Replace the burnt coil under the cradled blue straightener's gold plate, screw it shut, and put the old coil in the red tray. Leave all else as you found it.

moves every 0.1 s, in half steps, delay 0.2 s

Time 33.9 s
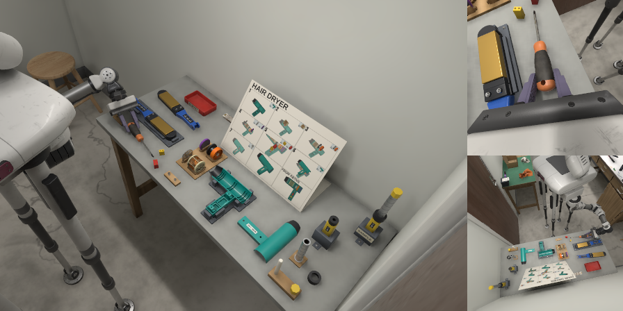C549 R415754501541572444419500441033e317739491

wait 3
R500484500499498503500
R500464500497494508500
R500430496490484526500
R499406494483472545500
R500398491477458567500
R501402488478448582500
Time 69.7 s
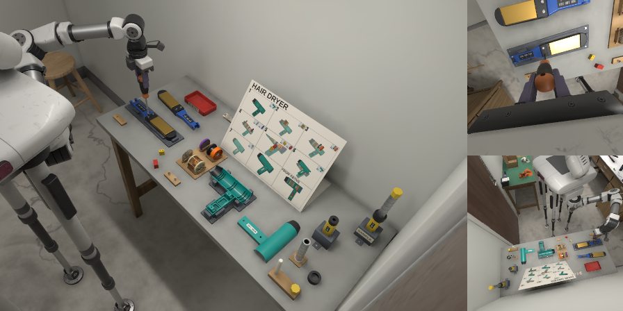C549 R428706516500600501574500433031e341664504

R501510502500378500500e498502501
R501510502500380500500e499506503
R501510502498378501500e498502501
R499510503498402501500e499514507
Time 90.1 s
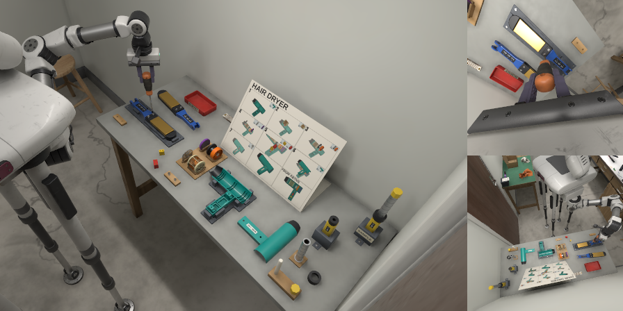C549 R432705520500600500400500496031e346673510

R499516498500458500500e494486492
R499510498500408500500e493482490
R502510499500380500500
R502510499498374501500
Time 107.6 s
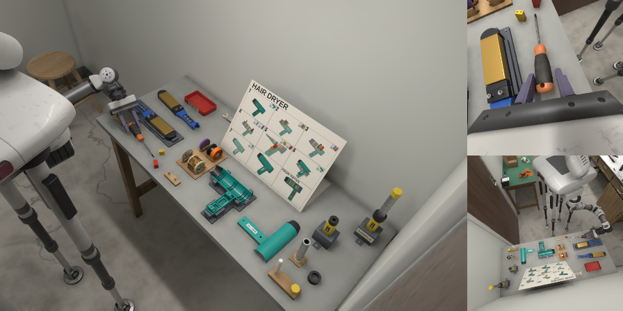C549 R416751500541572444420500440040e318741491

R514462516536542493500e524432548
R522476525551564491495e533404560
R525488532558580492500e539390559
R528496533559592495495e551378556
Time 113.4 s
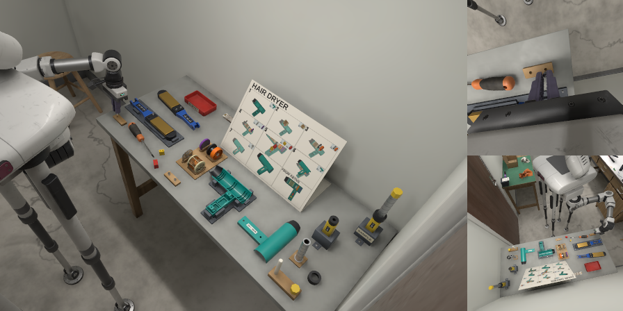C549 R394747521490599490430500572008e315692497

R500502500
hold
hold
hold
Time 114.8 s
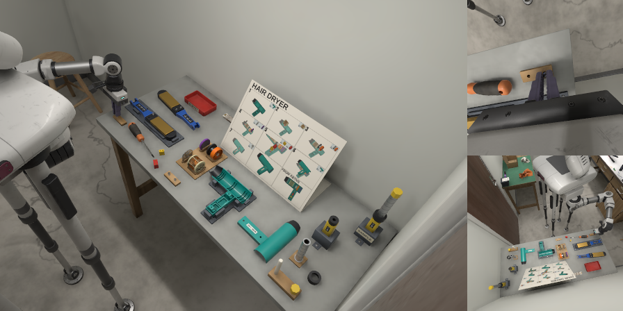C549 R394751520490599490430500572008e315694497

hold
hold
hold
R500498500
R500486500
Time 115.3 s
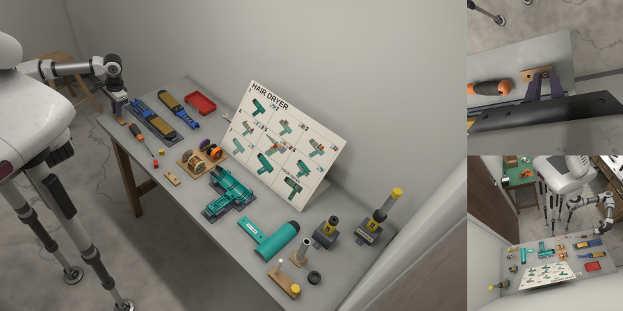C549 R394751520490599490430500572018e315694497

R500474500
R504464500
R515464500
R548468499
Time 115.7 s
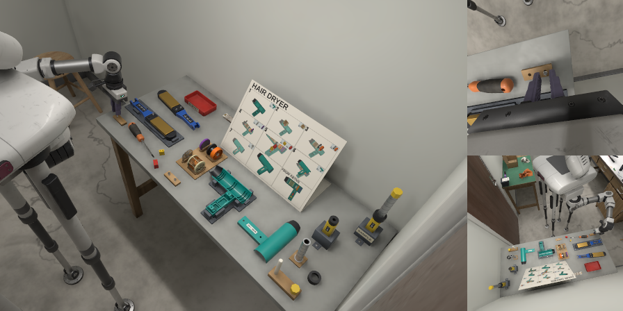C549 R394747520490599490430500572018e315693497

R582476498
R613484498
R622492498
R617494496
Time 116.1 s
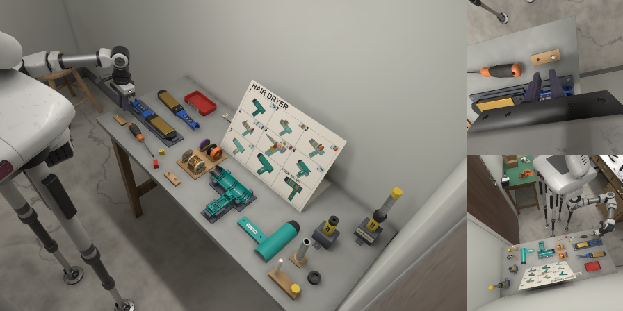C549 R405741520490599490430500572018e322689502

R602496498
R578496498
R552498499
R526500499
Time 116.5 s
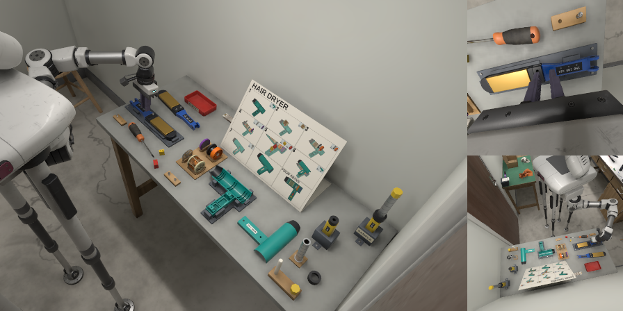C549 R427740521489599490430500572018e343687513

R509502500
hold
R500502500
hold
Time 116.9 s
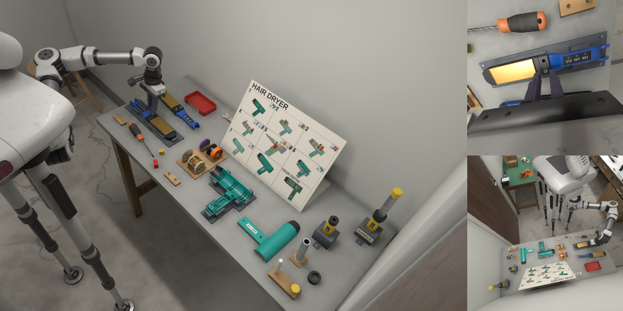C549 R432740520490599490430500572018e349687515

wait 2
R498516501
R498530501
R500536500
R500528500
R500518500
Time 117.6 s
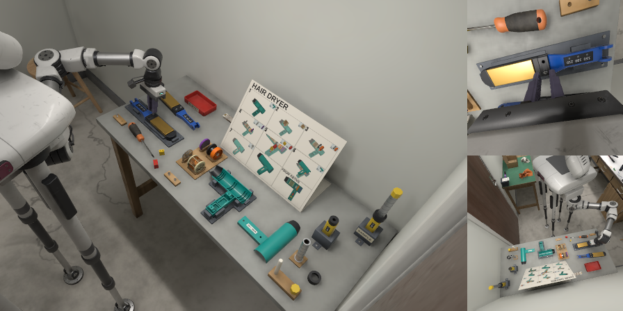C549 R432743520490599490430500572018e349688515

hold
hold
R500498500500500500496
hold
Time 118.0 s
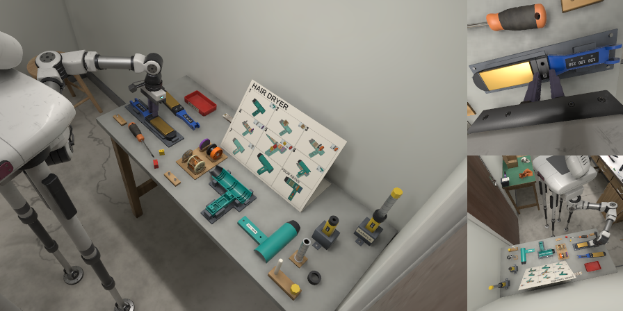C549 R432747521490599490430500572018e349690515

hold
R500500500500500500496
hold
R500500500500500500497
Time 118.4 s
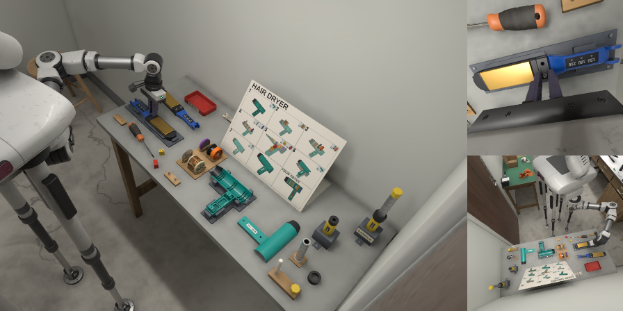C549 R432747521490599490430500572014e349690515

hold
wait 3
R500496500
R500494500
R500492500
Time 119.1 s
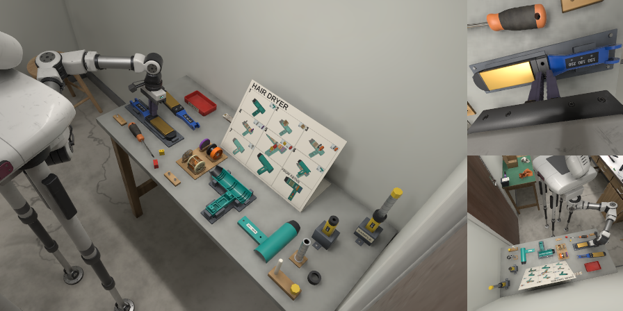C549 R432747521490599490430500572008e349690515

hold
hold
hold
R500488500
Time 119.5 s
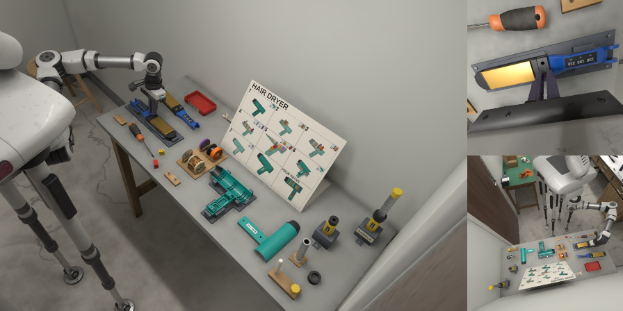C549 R432746521490599490430500572008e349690515

R496478500
R472478495
R440490489
R407498482
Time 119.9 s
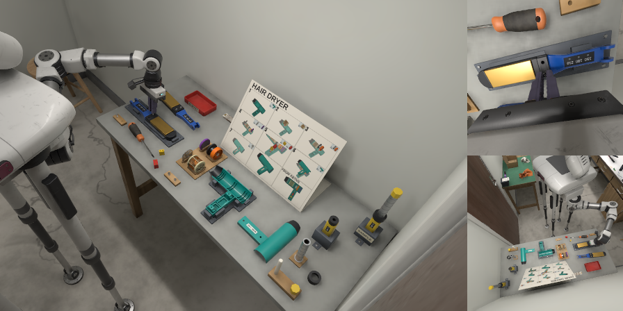C549 R432743521490599490430500572008e349689515

R385502479e388498451
R383512478
R397520480
R430522485
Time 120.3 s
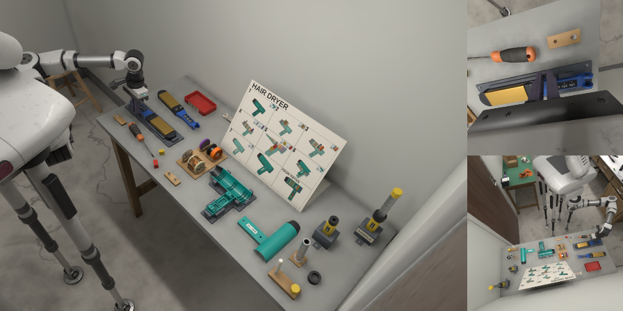C549 R413743517490599491430500572008e333688509

R459520492
R485514496
R496508500
hold
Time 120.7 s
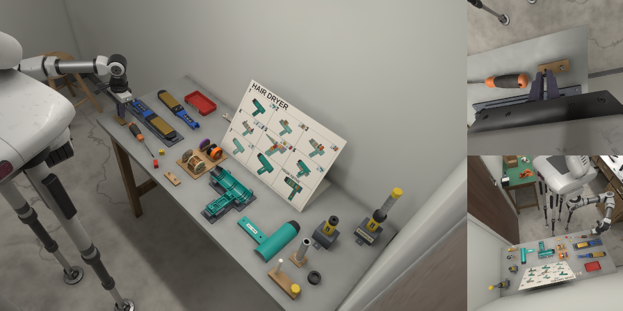C549 R400747514490599490430500572008e319691500

hold
R500500500
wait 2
R503504501
R503506501
R503508501
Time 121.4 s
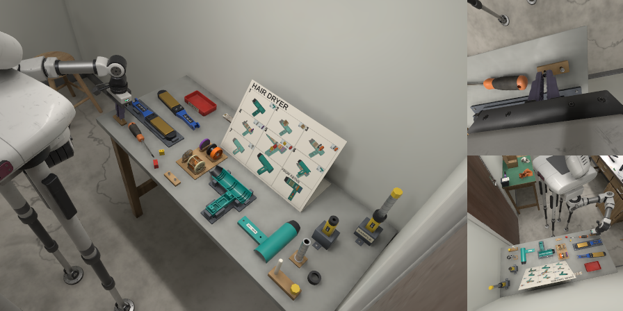C549 R400748514490599490430500572008e318691500

R500510500
R500512500
R500512500
R500508500
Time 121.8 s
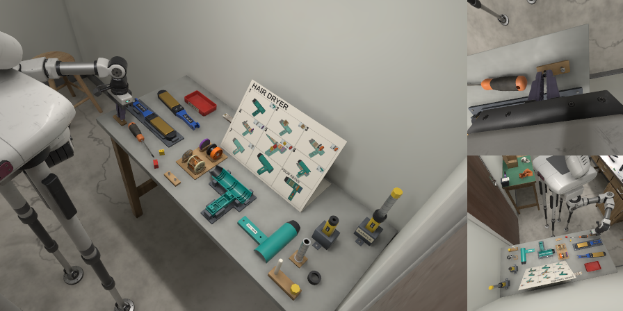C549 R400749514490599490430500572008e319692500

hold
hold
hold
R500500500500500500510
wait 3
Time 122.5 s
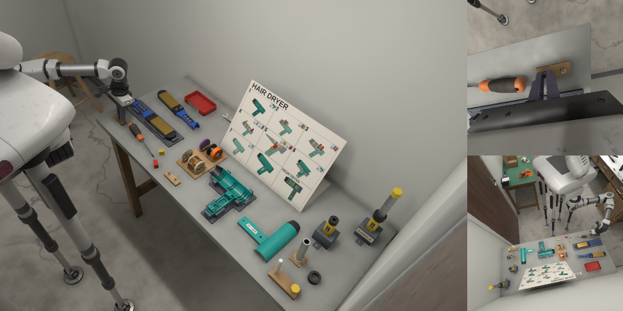C549 R400751514490599490430500572008e318693500

hold
hold
R500492500
R500480500
R502470499500498500500
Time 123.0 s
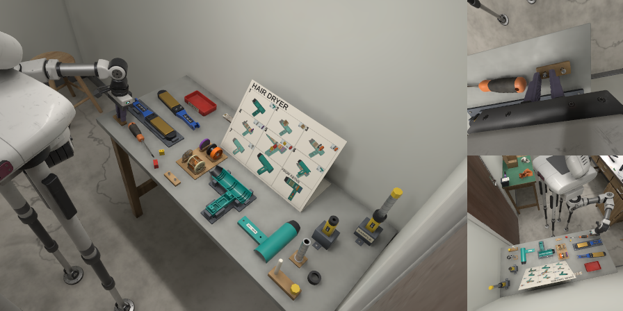C549 R400751514490599490430500572018e318693500

R504470500500494500500
R514468502499478498540
R530466504498454496500
R550468504497426493500
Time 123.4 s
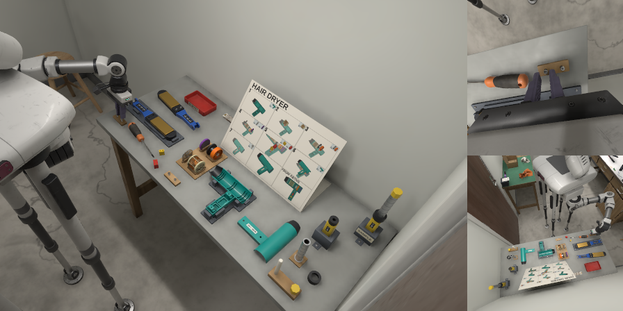C549 R401746514490599490429500571018e319690500

R566476506492404492500
R575482506488392492500e533474514
R578484509482388495500
R578484507479388496500
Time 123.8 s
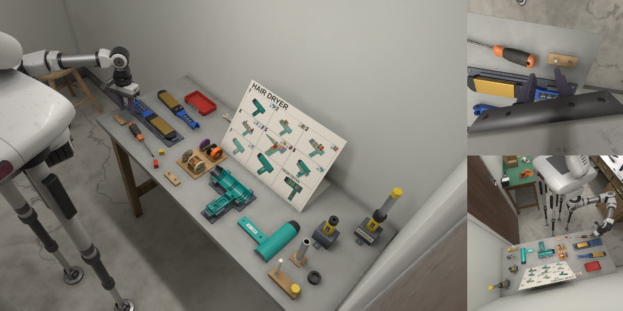C549 R409740515500599485406504533043e323687502

R576484508475392498500
R564488506476408500500
R546492506481434502500
R526496504489460500500
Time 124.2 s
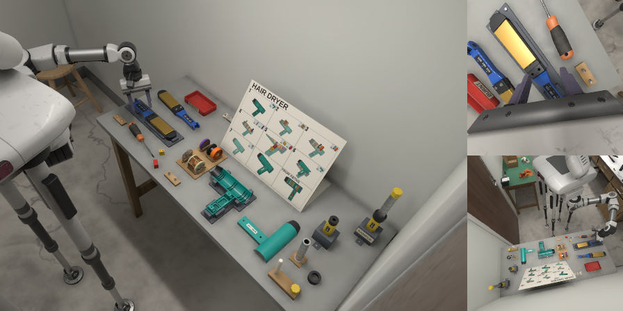C549 R425737517516596478410505458058e329682505

R512500501
hold
hold
hold
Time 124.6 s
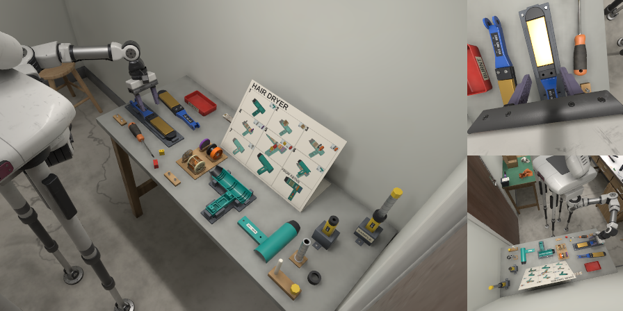C549 R431736518524594475428500430058e332680506

hold
R498520501
R498540501
R498558501
R498560501
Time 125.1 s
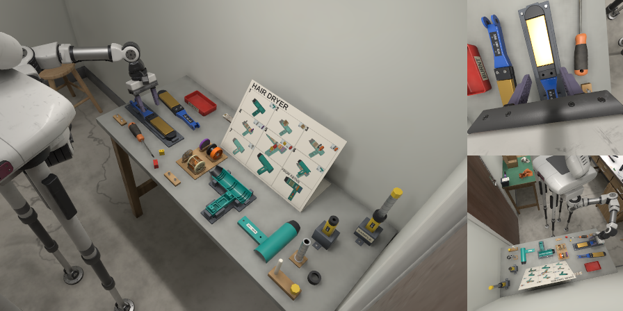C549 R431738518524594476428500430058e331681506

R498548501
R500532500
R500514500
hold
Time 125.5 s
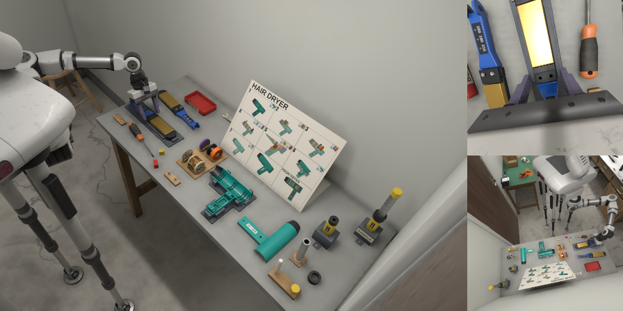C549 R431748518524594475428500431058e331686507

hold
R500500500500500500482
hold
hold
hold
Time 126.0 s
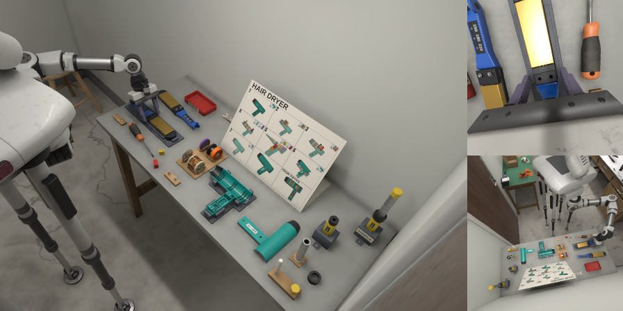C549 R431750518524594476428500431058e331687507

hold
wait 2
R500498500500500500495
hold
hold
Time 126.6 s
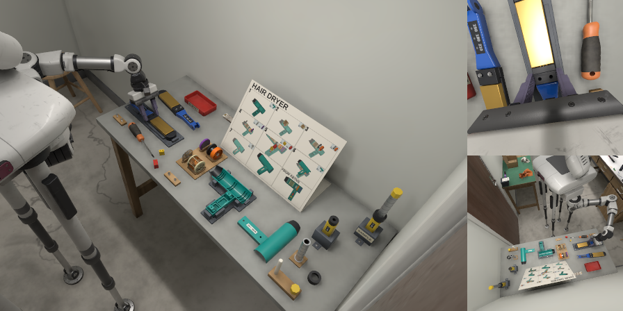C549 R431750518524594476428500431043e331687507

hold
R500486500500500500504
R500472500
R505466496
R513472485e508478499
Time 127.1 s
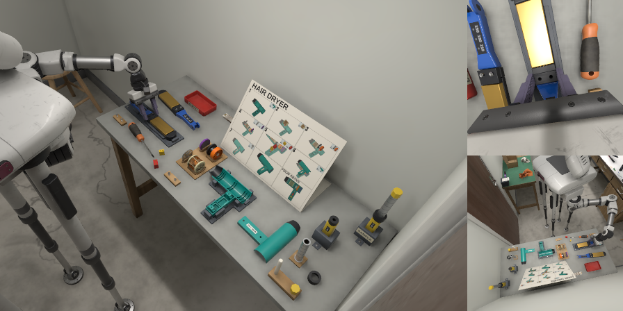C549 R431748518524594476428500431043e331687507

R536478462e525476506
R558484439e541476514
R579490417e564476522
R589496405
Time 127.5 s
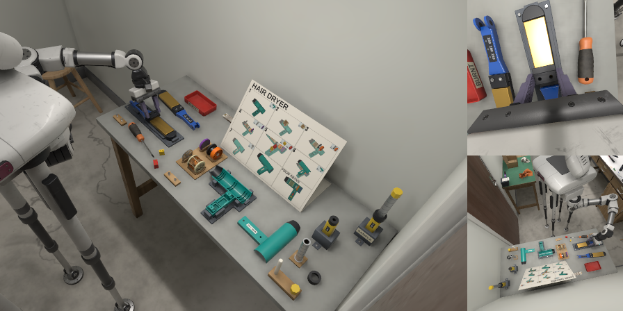C549 R436743513524594476428500430043e333683507

R595498399
R594502401
R581516411
R567532429
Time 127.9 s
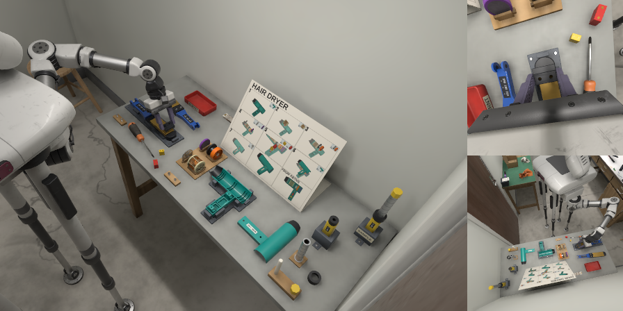C549 R454742495523594476428500431043e348678512

R543548454
R523556477
R508548492
R503530497
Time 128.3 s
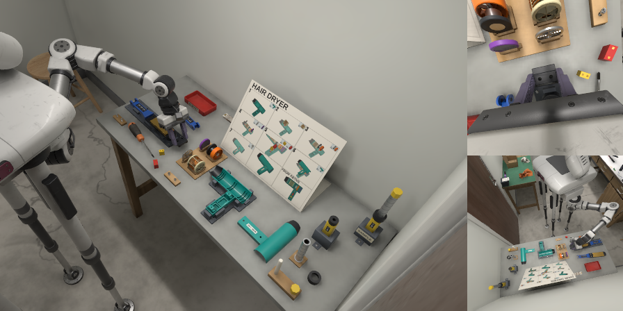C549 R466749482523594476428500431043e365677515

R500516500
R500510500500500500512
hold
hold
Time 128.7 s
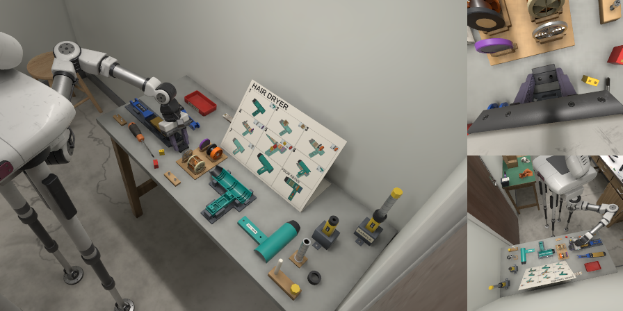C549 R466755482523594476428500431043e367680516

hold
hold
hold
hold
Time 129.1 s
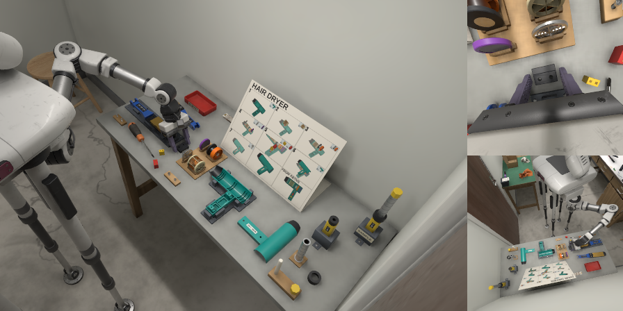C549 R466755482523594475428500431055e367681516

hold
R498486501
R498472501
R500466500
R499466503
R487458515501500502500
R472448530503500503503
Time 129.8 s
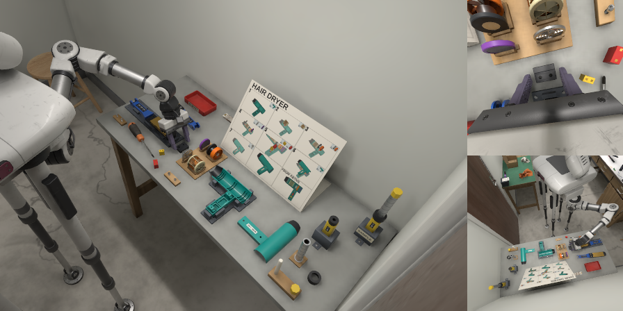C549 R466751482524594476428500431055e366679516

R449450553507500506500
R431462572508500508500e432506491
R421472583509500509500e423516490
R425478582508500508500
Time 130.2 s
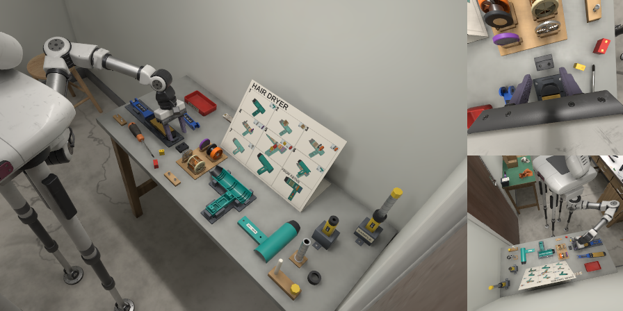C549 R461742487522595478428500431057e360675514

R441484564508500508500
R461490541
R482498519
R492502508
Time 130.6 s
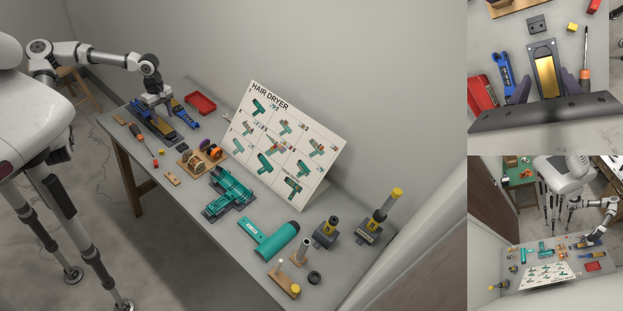C549 R446737502517597483428500430058e346676511

hold
R500502500
hold
hold
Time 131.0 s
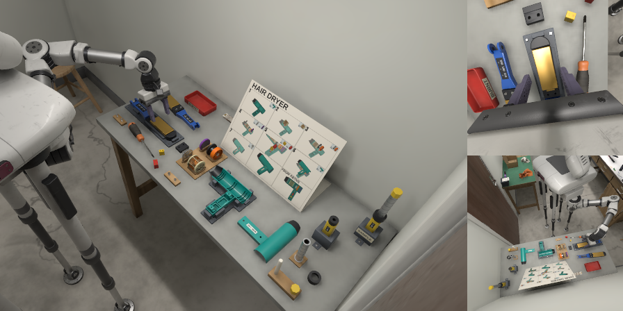C549 R443737505516597483428500431058e344676510

hold
R502518499
R502538499
R502554499
R502556499
R500546500
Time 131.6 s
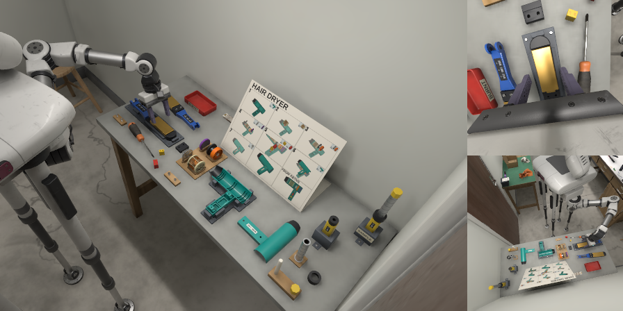C549 R444740505516597483428500431058e345678511

R500530500
R500514500
hold
hold
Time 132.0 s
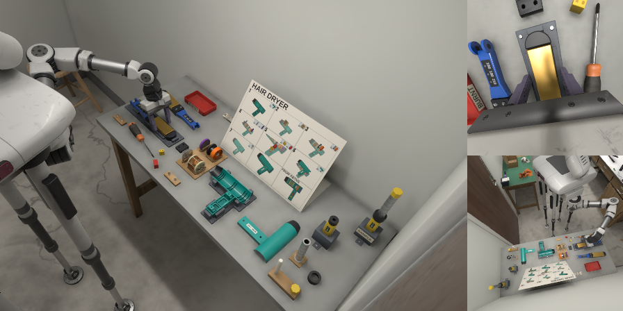C549 R444749505516597483428500431058e345682512

R500500500500498500482
hold
hold
hold
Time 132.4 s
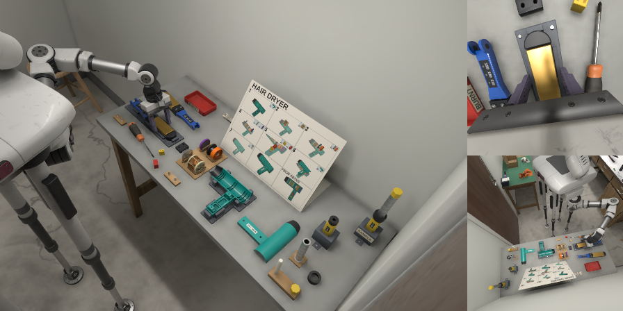C549 R444750505516597483428500430058e345682512

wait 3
R500500500500500500495
hold
hold
R500488500
R502476499
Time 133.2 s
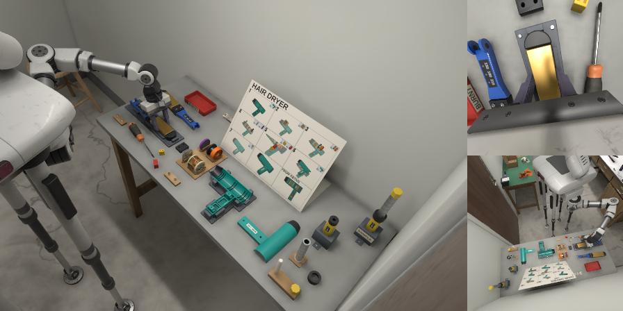C549 R444750505516597484429500430043e345682512

R505470502
R517472503500502500500
R544476506500506500500
R578478509500510500500
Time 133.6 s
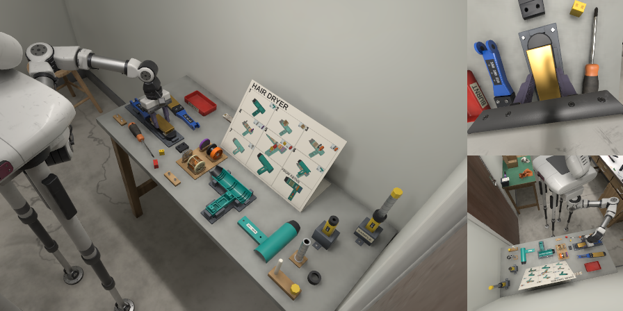C549 R445746505516597484429500430043e346681512

R609486513500512500500
R626494516500514500500
R634500517502514499500
R633504517502514499500
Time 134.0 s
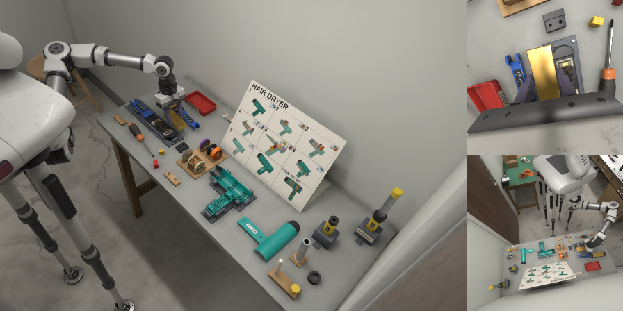C549 R461742507514597482424499435043e360680515

R616518514502510499500
R593534513500508500500
R561550508
R533558505
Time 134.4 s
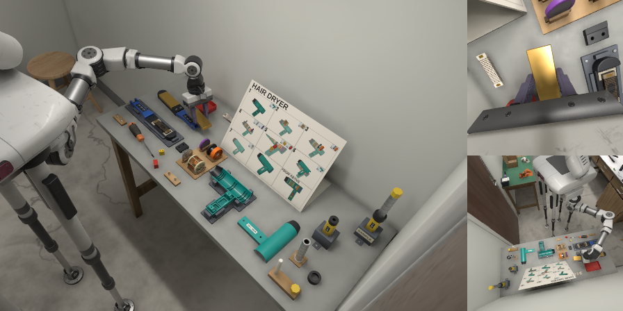C549 R486744511512597481419499442043e386684516

R511548504501500497500
R503530503
R500514500
R499510498500500500512
